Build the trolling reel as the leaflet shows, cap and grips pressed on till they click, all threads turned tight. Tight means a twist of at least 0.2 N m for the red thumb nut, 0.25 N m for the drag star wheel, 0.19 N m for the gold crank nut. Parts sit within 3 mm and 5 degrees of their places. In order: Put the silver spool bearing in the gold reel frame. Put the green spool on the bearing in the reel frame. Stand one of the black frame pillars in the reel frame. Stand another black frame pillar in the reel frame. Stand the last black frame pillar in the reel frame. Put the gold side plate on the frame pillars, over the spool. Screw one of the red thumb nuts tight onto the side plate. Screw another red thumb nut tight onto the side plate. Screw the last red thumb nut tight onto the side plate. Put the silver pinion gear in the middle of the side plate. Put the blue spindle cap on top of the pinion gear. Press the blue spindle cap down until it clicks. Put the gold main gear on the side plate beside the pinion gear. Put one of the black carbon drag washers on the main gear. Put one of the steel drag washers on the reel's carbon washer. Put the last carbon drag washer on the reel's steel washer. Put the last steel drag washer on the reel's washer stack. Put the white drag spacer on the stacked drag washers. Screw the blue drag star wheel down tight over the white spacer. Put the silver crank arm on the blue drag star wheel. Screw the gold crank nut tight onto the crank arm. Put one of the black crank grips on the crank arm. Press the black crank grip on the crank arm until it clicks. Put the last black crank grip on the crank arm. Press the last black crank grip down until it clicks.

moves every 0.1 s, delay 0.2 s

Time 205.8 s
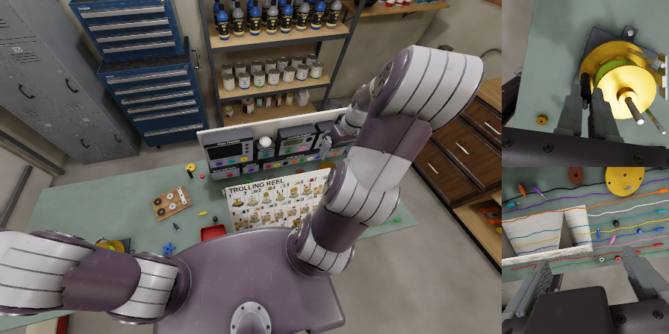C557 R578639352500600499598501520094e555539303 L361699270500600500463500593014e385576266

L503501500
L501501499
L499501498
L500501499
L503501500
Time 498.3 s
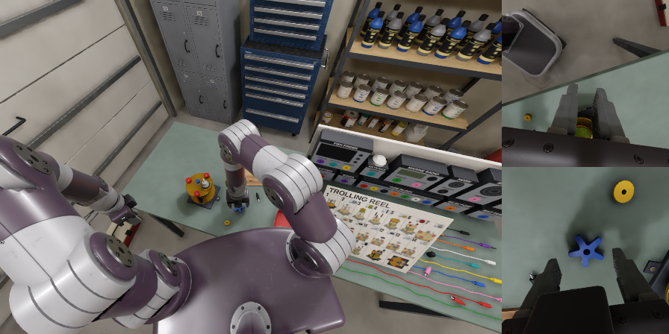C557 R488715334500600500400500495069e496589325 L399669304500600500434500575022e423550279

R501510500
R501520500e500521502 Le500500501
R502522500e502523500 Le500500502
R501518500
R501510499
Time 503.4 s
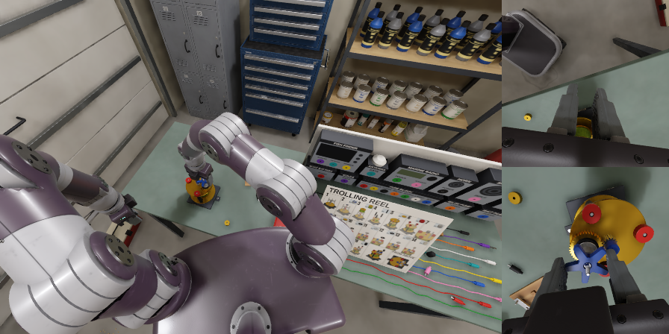C557 R452684350501600500414500550053e488577317 L399669304500600500434500575022e423550279

R499500499500560502500
R499500499500560502500
R499500499500560501500
R499500500500560501500
R499500500500560502500
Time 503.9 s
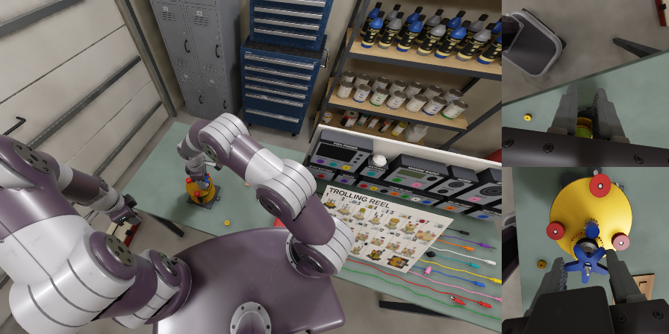C557 R451684349501600500507500600053e488577317 L399669304500600500434500575022e423550279

R499500500501560501500
R500500501501560501500
R500500501501560501500
R500500501501560501500
R500500501501560501500
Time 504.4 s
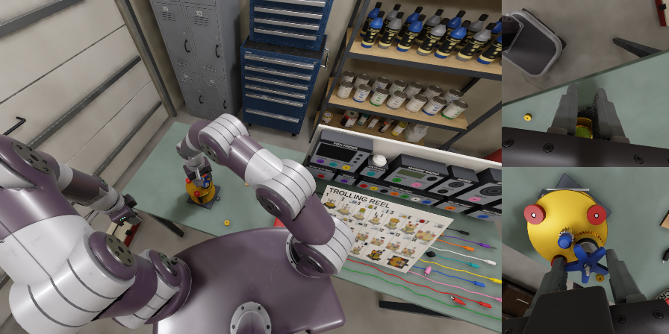C557 R451684349501600499593499537053e488578317 L399669304500600500434500575022e423550279

R501500501501561501500
R501500501501561501500
R501500501501560501500
R501500500501560501500
R502500500501560501500
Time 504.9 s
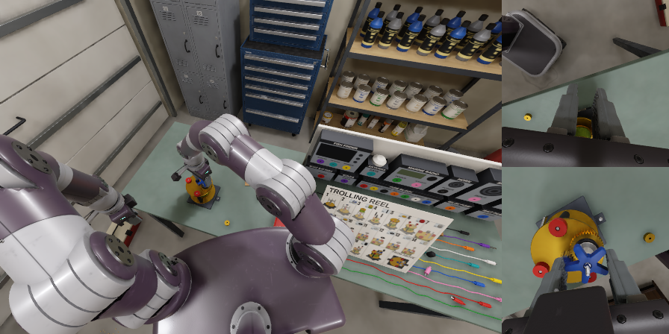C557 R451684350501600499574499433053e488578318 L399669304500600500434500575022e423550279

R502500500501560501500
R502499500501560501500
R502499499501556501500
R501499499501535501500
R501499499501513501500
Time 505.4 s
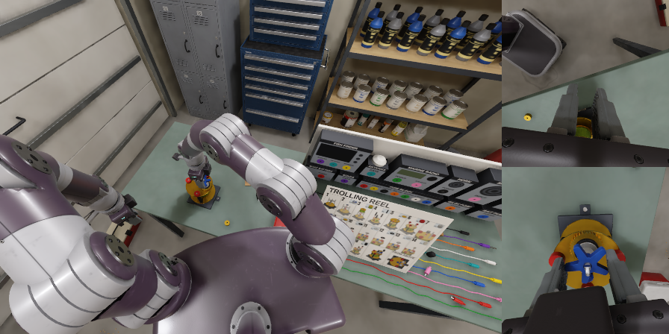C557 R452684350500600499472499404053e489578318 L399669304500600500434500575022e423550279

hold
hold
R501499499500500500513
hold
hold
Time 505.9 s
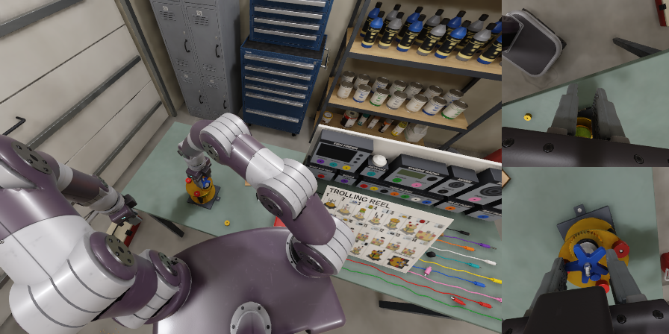C557 R452684350500600499453500412053e489578317 L399669304500600500434500575022e423550279

hold
R501499500501496500500
R501500499501476500500
R500500498500454500500
R500499498500444500500
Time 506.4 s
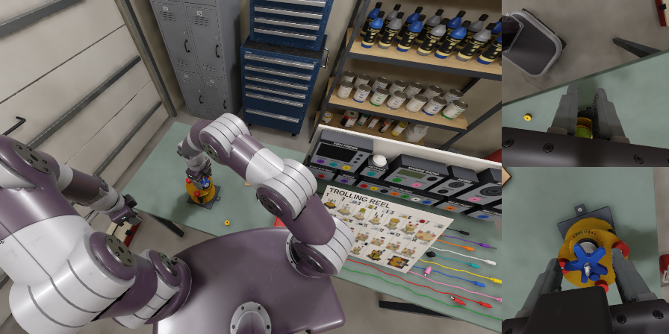C557 R452684350500600500459500409066e489578317 L399669304500600500434500575022e423550279

R501498498500442500500
R502499499500442500500
R501499499500442500500
R501499499501441500500
R501499499501441500500
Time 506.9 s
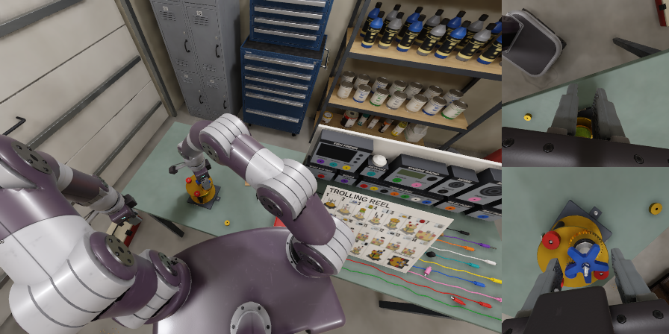C557 R451685350500600500558499418066e489578317 L399669304500600500434500575022e423550279

R501499499500442500500
R502499500500442499500
R502499500500442499500
R501500499500442500500
R501499499501442500500
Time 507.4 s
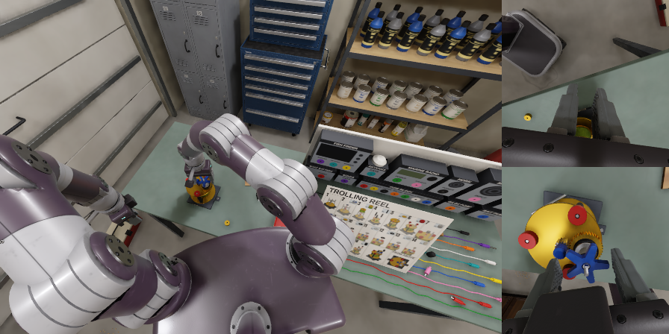C557 R451684350501600500599499514066e489578317 L399669304500600500434500575022e423550279

R501499499501442500500
R501499499500442500500
R501499499500442499500
R501499500501442500500
R501499500501442500500
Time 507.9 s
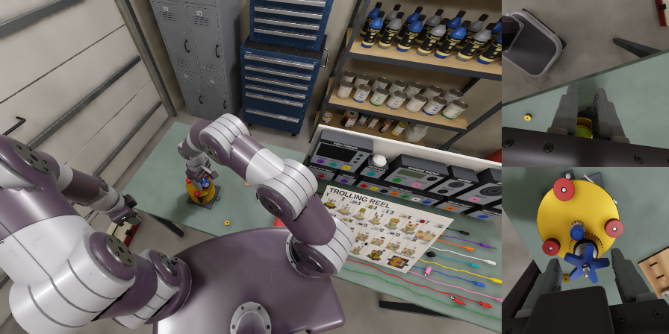C557 R451684350500600500534500594066e489578317 L399669304500600500434500575022e423550279

R502499499501442500500
R502499499500442499500
R501499499500442499500
R501499499501442500500
R501499499501442500500
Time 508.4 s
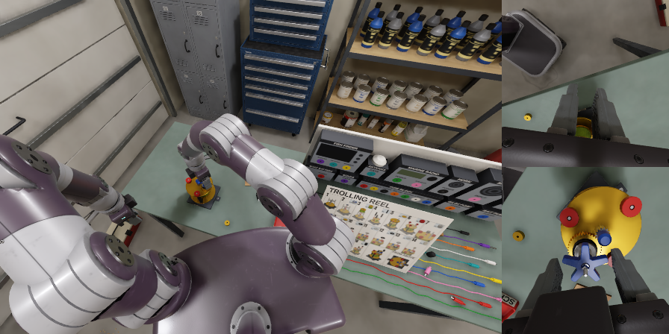C557 R451684350500600500433500574066e489578317 L399669304500600500434500575022e423550279

R501499499500442500500
R500500499500442500500
R500499499500446500500
R500499498501466500500
R501499498501487500500
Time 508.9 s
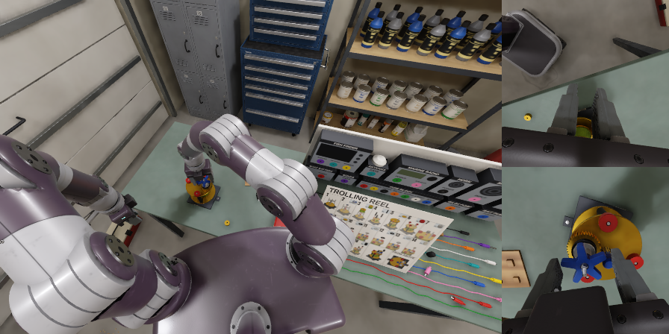C557 R451685350500600500403500475066e489578317 L399669304500600500434500575022e423550279

R501499499500498500500
hold
hold
hold
hold
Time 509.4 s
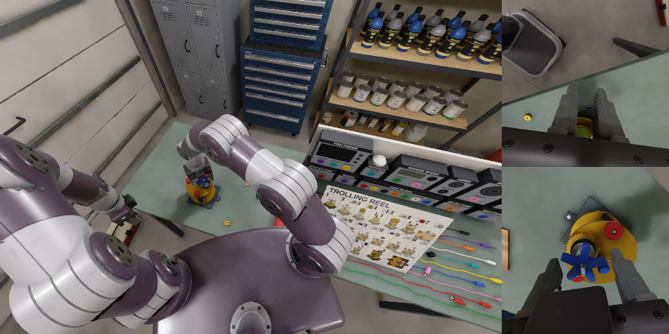C557 R451684349500600500410500456066e488578317 L399669304500600500434500575022e423550279

R502499499
hold
R502499499
hold
hold
R501499499500500500476
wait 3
R501499499500504501500
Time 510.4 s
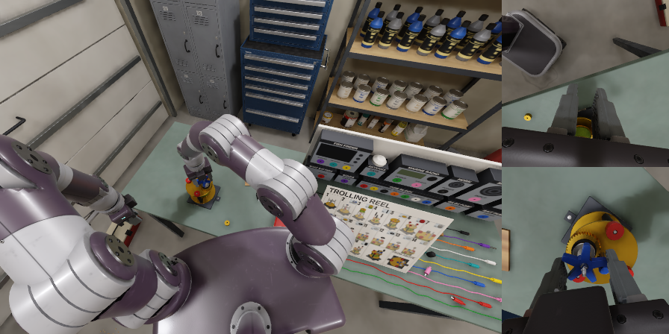C557 R451684349500600500410500456053e488578317 L399669304500600500434500575022e423550279

R501499499500524501500
R501499500500546501500
R501499500500556501500
R501499500500558501500
R501499500500558501500
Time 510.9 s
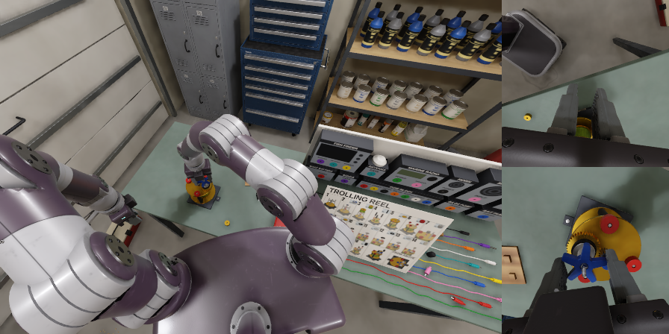C557 R451684349500600500400500490053e489578317 L399669304500600500434500575022e423550279

R501499500500558501500
R502499500500558501500
R502499500500558501500
R502499500500558501500
R502499499500558502500
